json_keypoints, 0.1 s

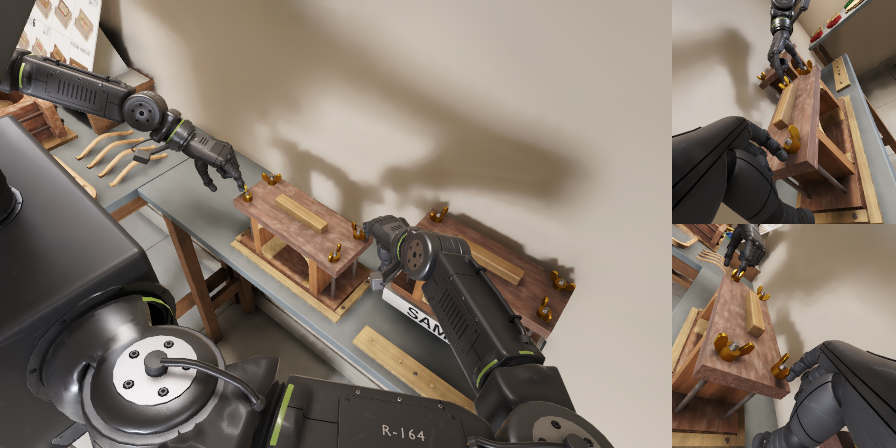R 485 -112 152, 11 24 -96, 41 87 27, 39, tips 13 5 105, 11 77 104, 5 36 62, -8 34 55, -18 33 50. L 406 207 152, 13 -22 -97, -50 83 -26, 35, tips 12 -6 104, 14 -69 105, 6 -36 62, -8 -33 56, -18 -33 50. Base. Camera 66 -385 761, 51 44 -74, 68 -73 3
{"right": {"points": [471.9, -141.1, 267.8, 472.8, -137.7, 144.3, 497.2, -86.1, 160.0], "thumb": [13.0, 5.0, 104.6], "index": [11.0, 77.2, 104.3], "middle": [5.4, 36.4, 62.4], "ring": [-8.4, 34.0, 55.3], "little": [-17.8, 33.3, 49.8]}, "left": {"points": [389.8, 233.0, 268.2, 392.0, 229.3, 145.2, 419.2, 184.0, 159.2], "thumb": [12.1, -5.7, 104.4], "index": [14.0, -69.5, 105.3], "middle": [5.6, -36.4, 61.9], "ring": [-7.9, -33.4, 55.6], "little": [-17.6, -33.0, 50.3]}, "base": [0.0, 0.0, 0.000]}

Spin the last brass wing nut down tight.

{"right": {"points": [454.6, -129.2, 267.7, 455.9, -124.2, 144.6, 478.8, -75.6, 159.4], "thumb": [12.2, 5.3, 103.8], "index": [12.3, 70.6, 105.4], "middle": [5.4, 36.4, 61.8], "ring": [-8.5, 33.4, 55.0], "little": [-17.2, 33.3, 49.0]}, "left": {"points": [403.9, 215.2, 268.0, 406.1, 211.9, 145.0, 433.8, 166.2, 159.1], "index": [12.1, -70.2, 105.3], "middle": [5.5, -36.5, 61.1], "ring": [-8.0, -33.3, 55.6], "little": [-17.4, -33.0, 50.3]}}
